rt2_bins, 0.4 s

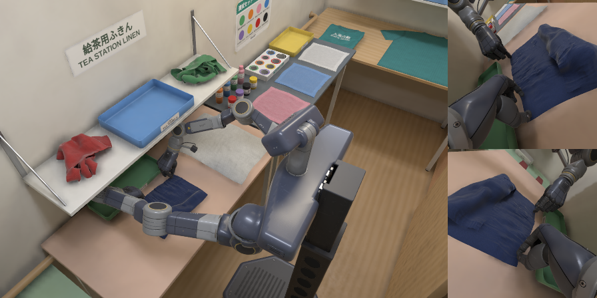R 611 -24 21, 0 0 -100, 9 100 0, 0, tips 12 38 123, 18 45 124, 7 45 63, -10 43 56, -22 42 51. L 633 189 20, 0 1 -100, 7 100 1, 22, tips 15 -22 124, 16 -74 125, 7 -44 75, -10 -40 66, -22 -39 60. Base. Camera -138 729 1279, 36 -59 -72, -85 -52 0

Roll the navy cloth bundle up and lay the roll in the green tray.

0 128 127 129 128 128 128 255 127 126 129 127 132 131 128 129 127 128 128 128 128 129 127 128 128 129 128 128 128 196 128 128 128 127 129 128 128 128 128 128 128 128 128 128 128 128 128 128
